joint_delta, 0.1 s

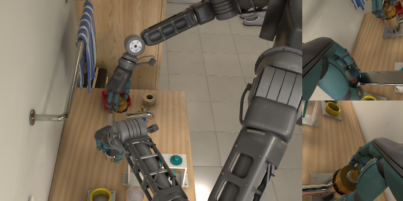R joints 56 27 -85 67 96 -43 -54, 553 -61 116, 0 -2 -100, 18 98 -2, 55, tips 14 11 124, 25 81 125, 6 82 125, -10 43 57. L joints -1 57 -26 123 39 -53 16, 430 236 207, 0 0 -100, -88 47 0, 35, tips 15 -20 124, 23 -71 125, 6 -70 126, -10 -43 56. Torso joints 702. Base. Camera 59 919 1155, 26 -68 -68, -91 -40 5

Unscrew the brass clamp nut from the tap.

R500537470585320591825501t500500500i500500500m500500500r500500500 L500501501501501499500485t502466489i498519494m500516494r500501500 B500500500
